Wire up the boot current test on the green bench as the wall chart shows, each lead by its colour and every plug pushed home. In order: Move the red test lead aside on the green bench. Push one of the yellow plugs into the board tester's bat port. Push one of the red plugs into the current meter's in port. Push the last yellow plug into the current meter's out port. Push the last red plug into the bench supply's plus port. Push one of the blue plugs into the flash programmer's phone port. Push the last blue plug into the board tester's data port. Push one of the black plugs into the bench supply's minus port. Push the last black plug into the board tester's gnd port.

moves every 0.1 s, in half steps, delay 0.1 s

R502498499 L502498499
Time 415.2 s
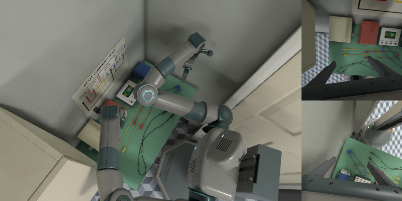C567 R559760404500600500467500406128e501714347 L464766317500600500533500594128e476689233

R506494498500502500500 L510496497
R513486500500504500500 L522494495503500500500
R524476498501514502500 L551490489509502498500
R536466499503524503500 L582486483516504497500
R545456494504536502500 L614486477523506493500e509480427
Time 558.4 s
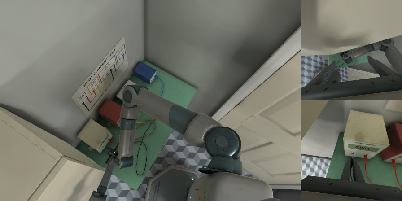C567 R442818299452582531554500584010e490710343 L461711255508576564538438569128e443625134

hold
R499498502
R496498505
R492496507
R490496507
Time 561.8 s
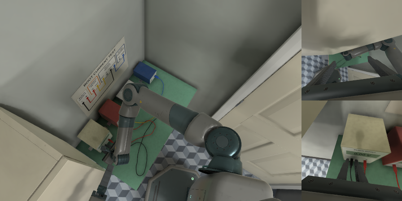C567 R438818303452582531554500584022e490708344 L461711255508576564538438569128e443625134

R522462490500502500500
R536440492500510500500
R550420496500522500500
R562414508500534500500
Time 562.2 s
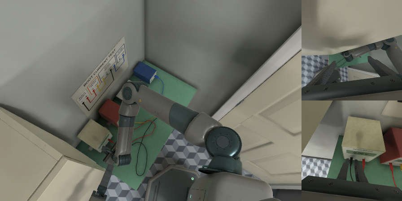C567 R440813301453582531556500583022e490706345 L461711255508576564538438569128e443625134

R570420521502544501500
R575432534502550501500
R577442544503552499500
R581452550501552498500
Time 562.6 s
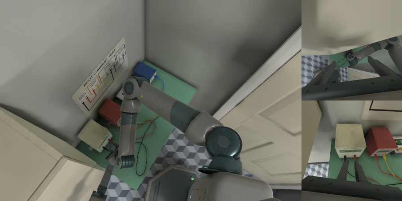C567 R451800304460582541572501569022e492703349 L461711255508576564538438569128e443625134

R583460555501552498500e528494530
R585470558500552500500
R586476563502552501500
R586484563502552501500
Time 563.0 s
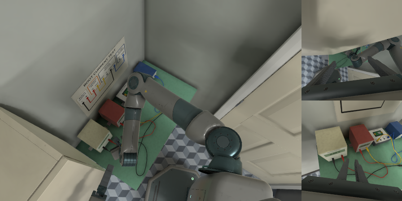C567 R466793314476582551591500542022e499702356 L461711255508576564538438569128e443625134

R586490563503552499500
R586496563501552498500
R584502562500552500500
R583506564500552500500
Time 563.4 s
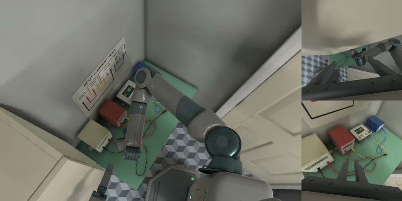C567 R478791323490582556599500517022e505703361 L461711255508576564538438569128e443625134

R584510562502552501500
R582514561502552501500
R583518559501552498500
R581522559500552500500e561490534
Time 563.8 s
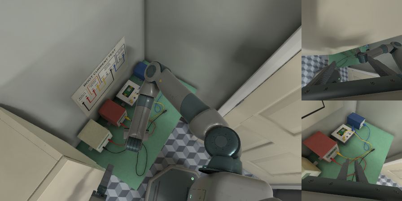C567 R491793334507582557599501487022e516704367 L462711255508576564538438569128e443625134

R579526558500552500500e562490533
R577532557500552500500
R576536554500552500500
R573542553500550500500
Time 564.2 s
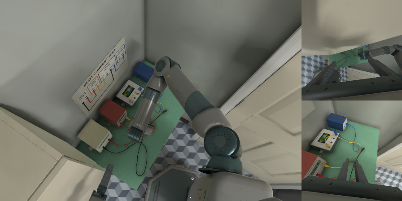C567 R504797344524582552591500458022e527703373 L461711255508576564538438569128e443626134

R572548550500550500500
R567554546500550500500
R561560541502548501500
R551562534502540501500
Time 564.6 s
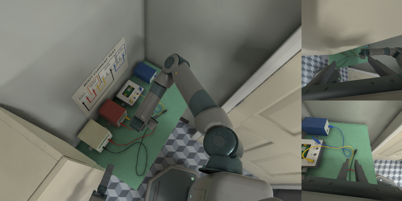C567 R517807353539582541573500431022e539703377 L462711255508576564538438569128e443626134

R539560524500530500500
R526548516500518500500
R516532507500510500500
R507516503
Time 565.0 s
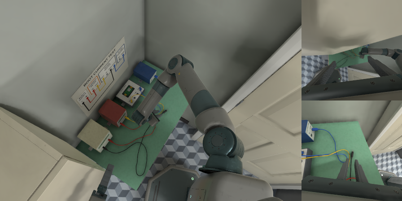C567 R523816358546582535560500420022e542705376 L462711255508576564538438569128e443626134

R503506499
hold
hold
hold
